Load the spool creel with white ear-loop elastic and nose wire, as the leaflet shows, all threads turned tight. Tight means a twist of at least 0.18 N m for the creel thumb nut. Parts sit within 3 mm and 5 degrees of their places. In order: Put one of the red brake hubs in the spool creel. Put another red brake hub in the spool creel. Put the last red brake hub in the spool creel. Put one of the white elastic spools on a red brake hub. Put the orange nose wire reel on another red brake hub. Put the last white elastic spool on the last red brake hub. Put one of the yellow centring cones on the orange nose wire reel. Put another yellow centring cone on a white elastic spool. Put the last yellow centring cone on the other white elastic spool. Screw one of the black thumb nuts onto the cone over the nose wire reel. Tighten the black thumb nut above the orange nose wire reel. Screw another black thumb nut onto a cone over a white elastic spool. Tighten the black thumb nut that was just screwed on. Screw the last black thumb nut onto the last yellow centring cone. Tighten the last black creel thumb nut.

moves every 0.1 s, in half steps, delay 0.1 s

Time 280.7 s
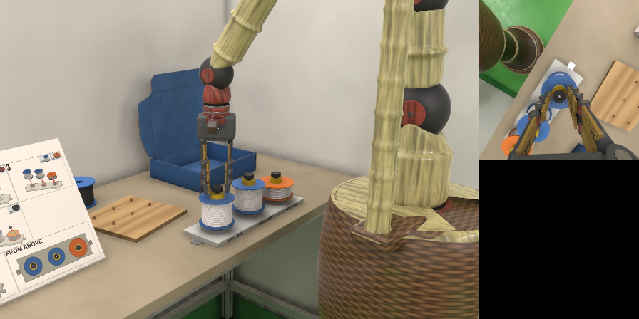C518 R486616557500600500400500492037e545465527

R502498500500382500500
R502496500500382500500
R504498499500380500500
R504496499500380502500
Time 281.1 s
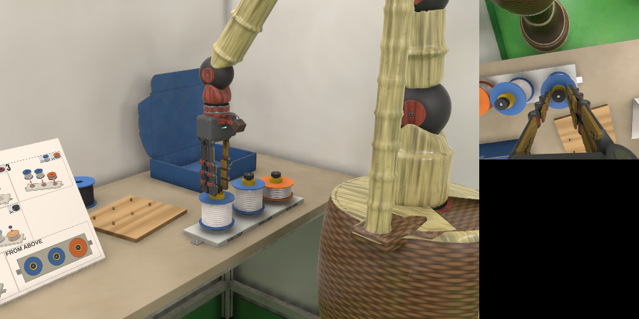C518 R486616557500600500439500421037e545465527

R504496499500382502500
R502496502500382500500
R502498500500382500500
R502498500498382500500
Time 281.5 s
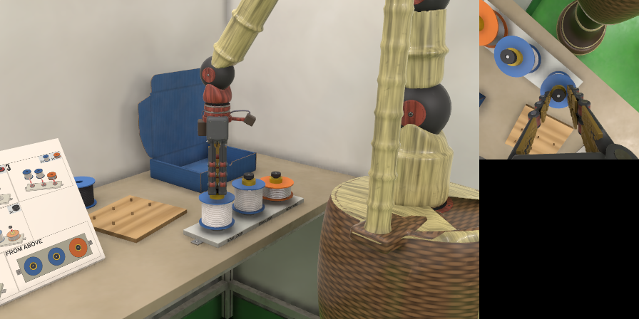C518 R486616557500600500518500402037e545465527

R502496500498382502500
R502496502500380502500
R504496499500380502500
R504496499500382500500
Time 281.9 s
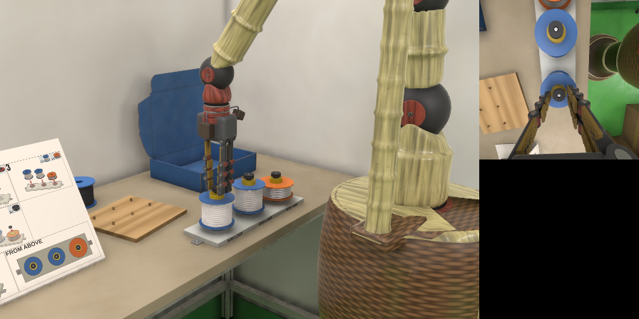C518 R486616557500600500585500447037e545465527

R502498500500382500500
R502498500500382502500
R502498500500388502500
R504496499500428502500
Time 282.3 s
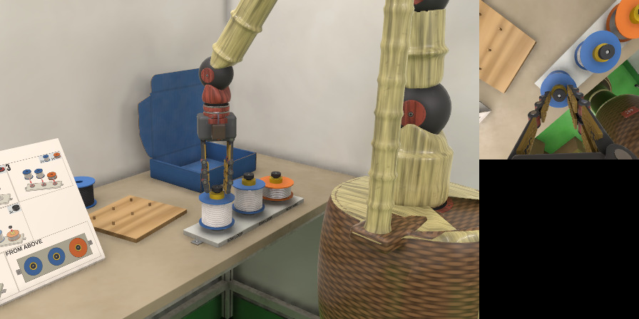C518 R486616557500600500596500528037e545466527

R504496499500470500500
hold
R502496500500500500478
hold
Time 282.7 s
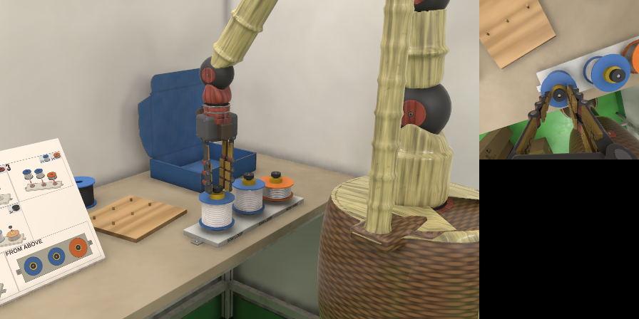C518 R486616557500600500582500557037e545465527

hold
hold
hold
hold
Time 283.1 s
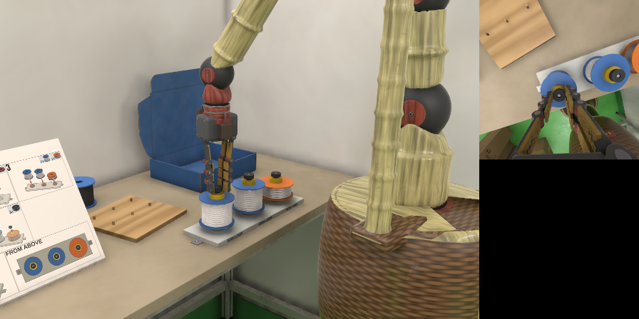C518 R486616557500600500582500557027e545465527

hold
hold
hold
hold
R502498500500546500500
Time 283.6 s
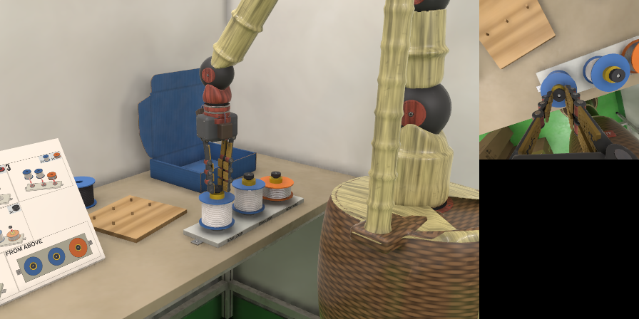C518 R486616557500600500582500557026e545465527

R502498500500592500500
R502498500500616500500
R502498500500616500500
R502498500500616500500
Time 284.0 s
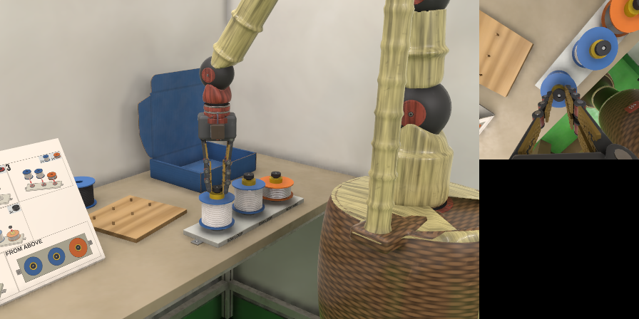C518 R486616557500600500600500500026e545465527

R502498500500616500500
R504498499500616498500
R504498499500616498500
R504498499500616498500
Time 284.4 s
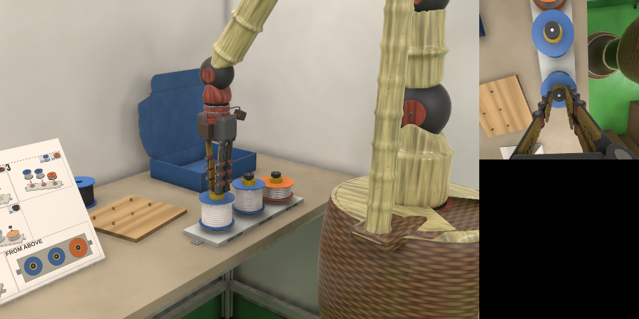C518 R486616557500600500568500427026e545465527

R504498499500616498500
R504498499500616500500
R503498497500616500500
R503498497498616500500
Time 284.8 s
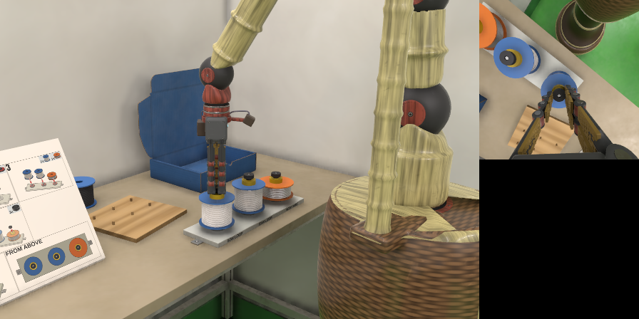C518 R486616557500600500493500400026e545465527

R503498497498616500500
R503498497500616500500
R503498497500612498500
R503498495498592500500
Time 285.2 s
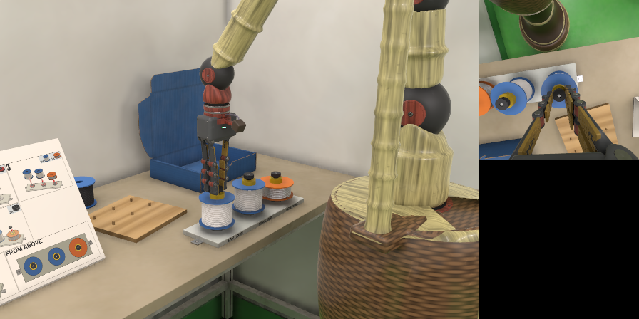C518 R486616558500600501423500436026e545465527

R503498495498566500500
R503498495500542500500
R503498495500528500500
R503498495498520500500
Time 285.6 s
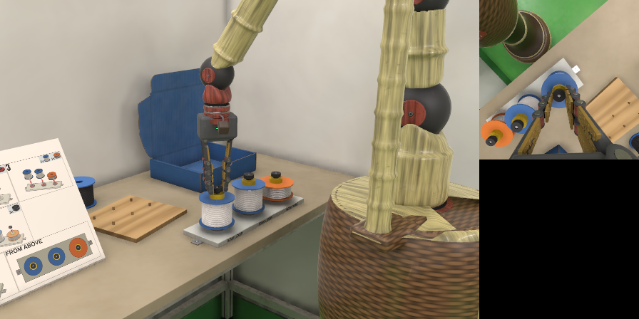C518 R486616558500600501403500474026e545465527

R503498495498518500500
R501498496498518500500
R501498496498518500500
R502498498498518500500
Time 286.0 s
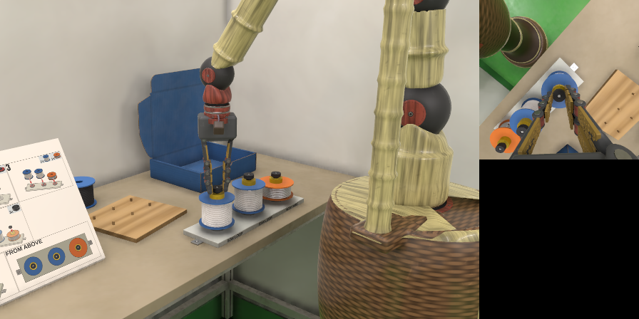C518 R486616557500600500401500487026e545465527

R502498498498518500500
R502496500500498500500
hold
hold
